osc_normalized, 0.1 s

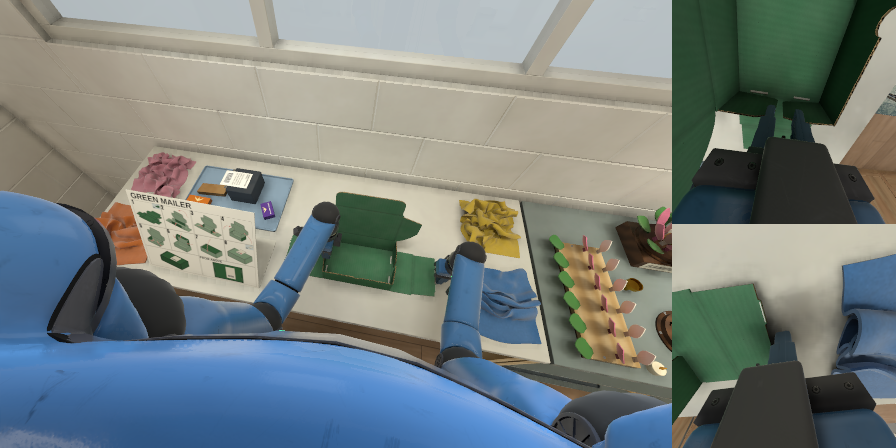R 462 -274 14, 0 4 -100, 5 -100 -4, 0. L 448 131 78, -4 1 -100, -100 -3 4, 26. Base. Head 13 60. Camera 92 15 906, 49 12 -86, 23 -97 0

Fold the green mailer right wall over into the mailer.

[0.000, 0.000, 0.000, 0.000, 0.000, 0.000, 1.00, 0.000, 0.000, 0.000, 0.000, 0.000, 0.000, 0.38, 0.000, 0.000, 0.000, 0.000, 0.000]
